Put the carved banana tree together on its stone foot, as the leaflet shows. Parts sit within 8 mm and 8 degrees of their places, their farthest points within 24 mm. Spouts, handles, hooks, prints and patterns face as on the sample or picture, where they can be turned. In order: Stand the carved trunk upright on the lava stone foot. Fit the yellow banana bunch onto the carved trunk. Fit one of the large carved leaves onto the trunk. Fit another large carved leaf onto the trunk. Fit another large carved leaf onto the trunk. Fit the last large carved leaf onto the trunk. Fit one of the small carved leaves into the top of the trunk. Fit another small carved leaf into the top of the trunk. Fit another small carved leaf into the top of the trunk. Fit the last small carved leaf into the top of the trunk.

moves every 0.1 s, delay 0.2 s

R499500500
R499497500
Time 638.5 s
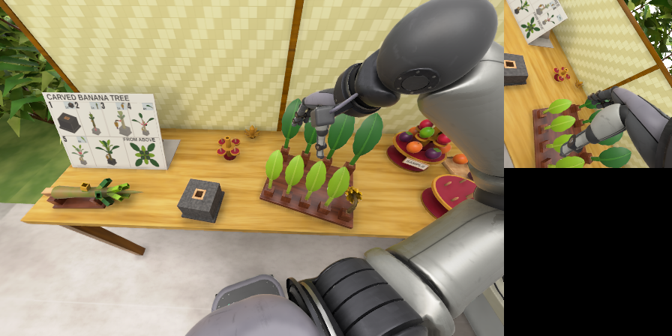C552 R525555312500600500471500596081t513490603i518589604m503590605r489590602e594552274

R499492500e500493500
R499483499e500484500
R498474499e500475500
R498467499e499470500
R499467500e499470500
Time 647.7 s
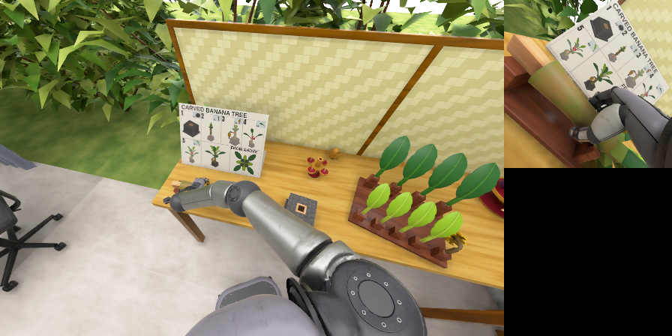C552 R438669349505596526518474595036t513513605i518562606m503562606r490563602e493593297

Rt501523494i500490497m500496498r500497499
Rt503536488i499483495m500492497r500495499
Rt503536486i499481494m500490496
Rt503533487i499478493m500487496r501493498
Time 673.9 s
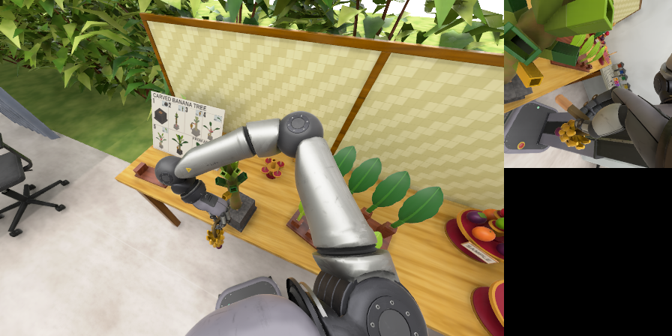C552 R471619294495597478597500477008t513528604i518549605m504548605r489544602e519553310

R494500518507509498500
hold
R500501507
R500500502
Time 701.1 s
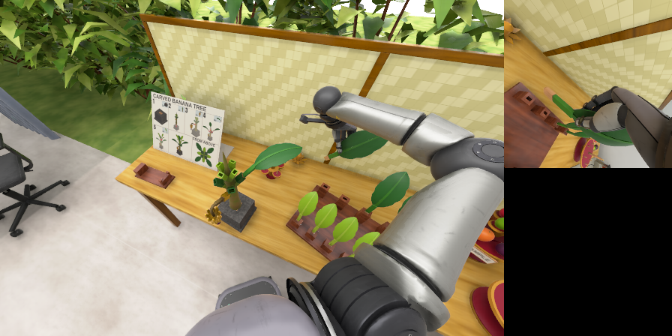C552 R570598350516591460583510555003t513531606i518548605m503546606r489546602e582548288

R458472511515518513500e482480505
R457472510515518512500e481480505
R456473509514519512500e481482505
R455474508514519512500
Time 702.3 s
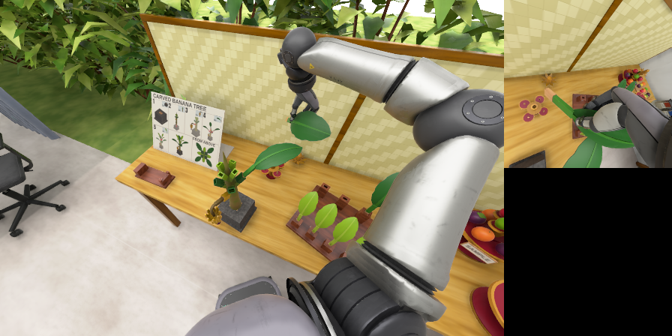C552 R529577358468594508595531507003t513531606i517548606m503546606r489545603e567534293

R453488496510521512500
R455490495509520512500
R460492494508517511500
R468494494506514509500
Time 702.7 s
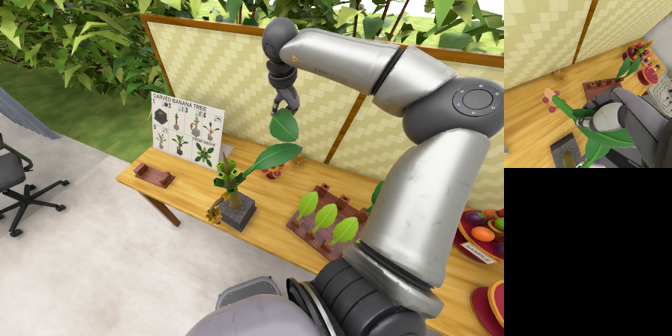C552 R512572358459587529588545489003t513531606i517548606m503546606r489545603e560530294

R479496496504509506500
R488497497
R495498498
hold
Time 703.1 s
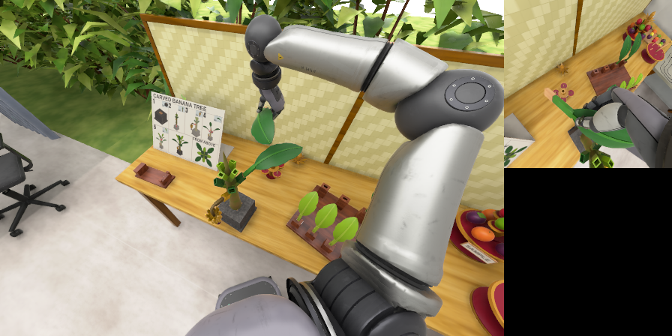C552 R504570357457581539582553481003t513531606i517548606m503546606r489545603e557529294

hold
R491498497502504502500
R482498496503508505500
R471497493505513508500
R464497491506516510500
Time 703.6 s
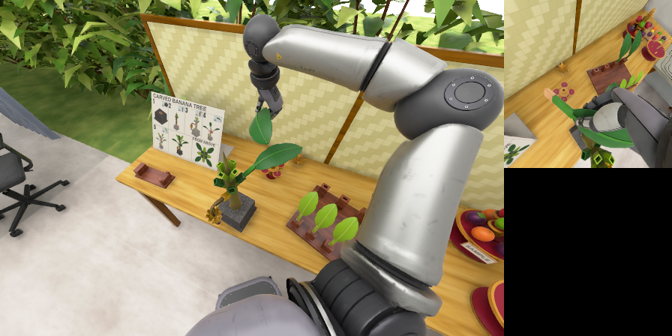C552 R502570357456580541581554479003t513531606i517548606m503546606r489545603e556528294

R459498489507518512500
R456499487508520513500
R456501486508521514500
R456502484508521514500
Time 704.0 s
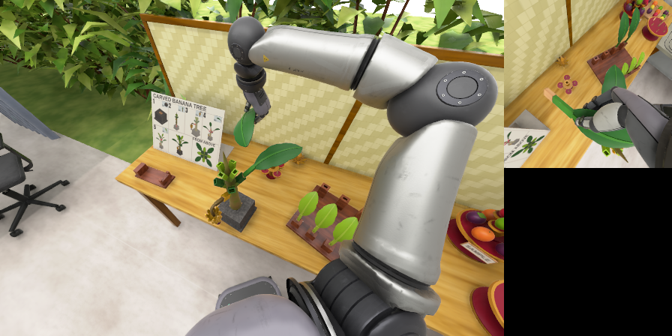C552 R492569355456572553570565470003t513531606i517548606m503546606r489545603e552526294

R456503483507521514500
R457504482507521514500
R458506481506521514500
R460507479506521514500
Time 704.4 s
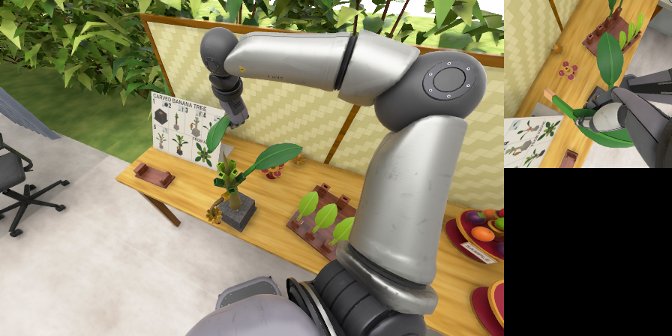C552 R480570352459562567554575463003t513531606i517548606m503546606r489545603e547524294

R462508478506521514500
R463509477506522515500
R464510475505522515500
R466512474505522515500
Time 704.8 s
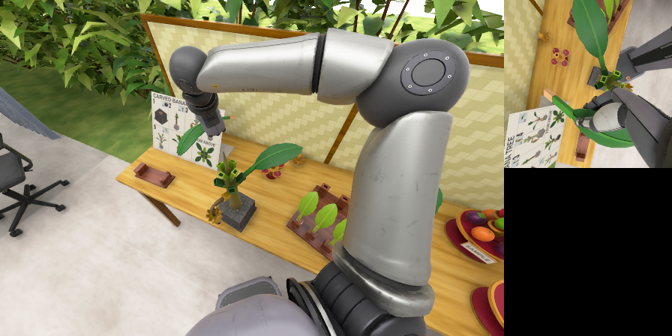C552 R466572345469550581530586458003t513531606i517548606m503546606r489545603e536520292

R468513473504522514500
R470514472504522514500
R472514470504522513500
R474515469504522513500
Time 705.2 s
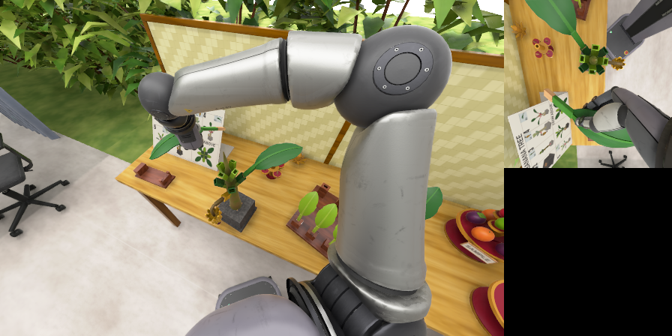C552 R456576338483542589505591458003t513531606i517548606m503546606r489545603e526517288

R476517469504522513500
R478518468505522514500
R481520468505522514500
R484521468504522514500
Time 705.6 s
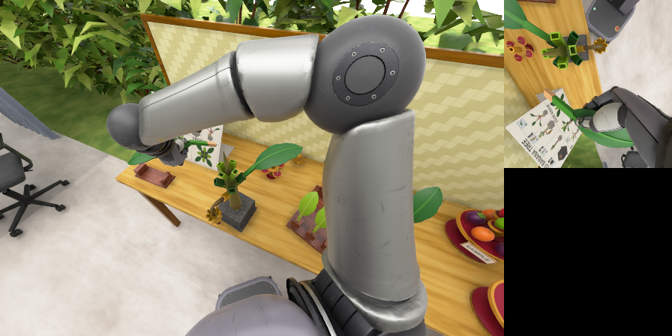C552 R449580330497537593486592463003t513531606i517548606m503546606r489545603e518516284

R489523470504520513500
R494523474503518511500e478503487
R501523481503514509500e485503493
R506520488502510506500
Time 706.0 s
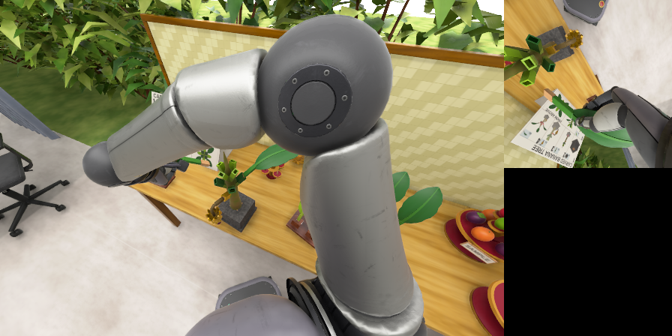C552 R444586320514533593465590474003t513531606i517548606m503546606r489545603e508514276

R507514494
hold
R502502499
hold
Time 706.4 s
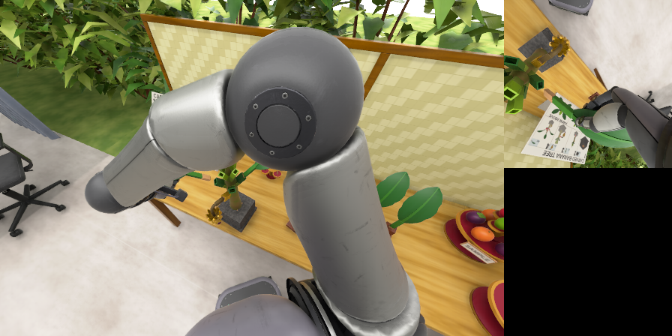C552 R445593315524532592454587481003t513531606i517548606m503546606r489545603e504515274

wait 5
R500500500
hold
hold
R502501501496500499500
R503503502493500498500
R504504503493500498500
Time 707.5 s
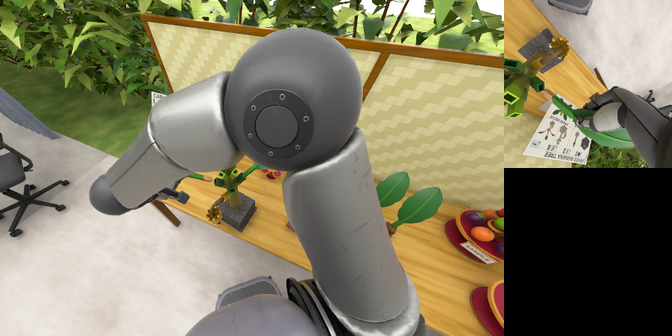C552 R446594315524532592454587481003t513531606i517548606m503546606r489545603e504515274

R505505502
R505505501
R505505500
R505505500
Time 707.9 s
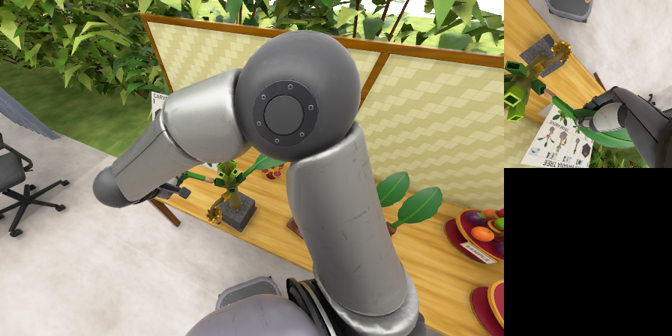C552 R447595316525538589456586476003t513531606i517548606m503546606r489545603e506516277

R505504501
hold
R502501500
hold
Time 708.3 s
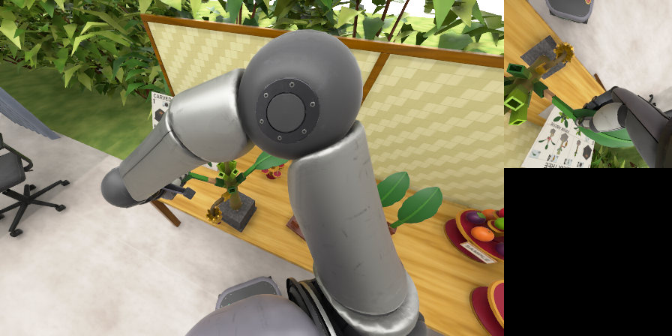C552 R449597316525538589456586476003t513531606i517548606m503546606r489545603e506516278

hold
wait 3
R503499500499500501500t500511497i500494498m501495498r500498499
R506498501499499503500t500517494i500491496m501493497
R508497501499499504500t501522491i500488495m501492496r501497499
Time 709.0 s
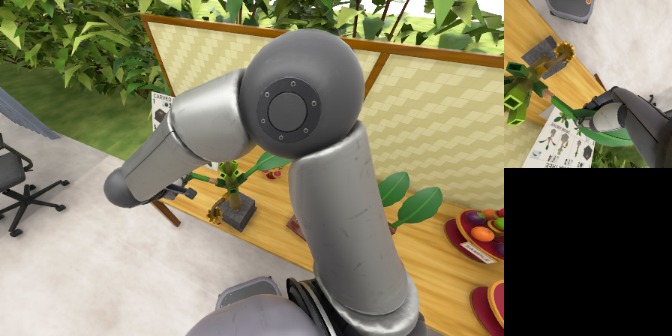C552 R449597316525538589456587476003t513531606i517548606m503546606r489545603e506516278

R510497502499499505500
R510497502499499505500i499490496
R510498502499499505500
R510500502499499504500
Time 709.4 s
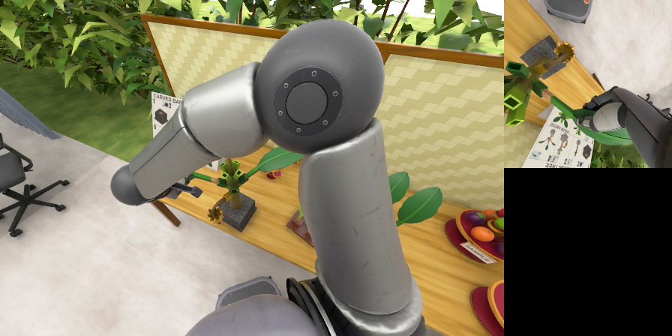C552 R451597316522539589453585474002t513532606i518547605m503546606r490545603e509515278

R510502502
R511505502499500502500
R510508503
R510509503
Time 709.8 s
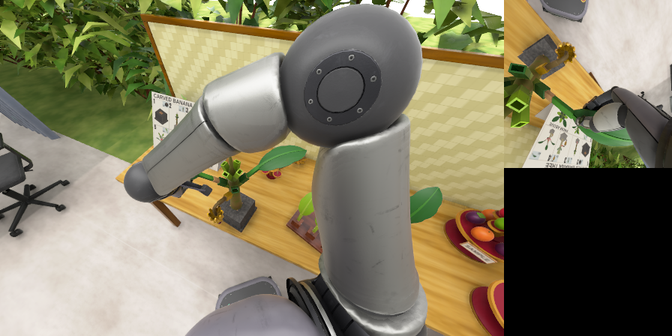C552 R454596317519541589450582473002t513532605i517547605m503545606r490545603e514513278

R510510503
R510511502
R510510502
R508508502
